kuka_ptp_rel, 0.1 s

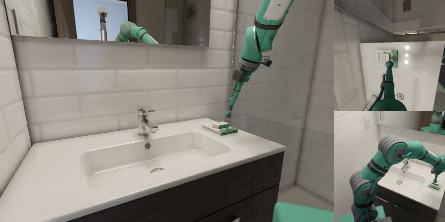R joints 76 10 27 91 11 40 -156, 264 -581 79, 27 -27 -92, -75 54 -38, 40. Torso joints 460. Camera 264 182 262, 32 -92 -22, -95 -33 -1

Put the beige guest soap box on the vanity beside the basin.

PTP_REL {A1 0.07, A2 3.25, A3 -0.75, A4 -2.85, A5 -0.47, A6 2.69, A7 -1.04}
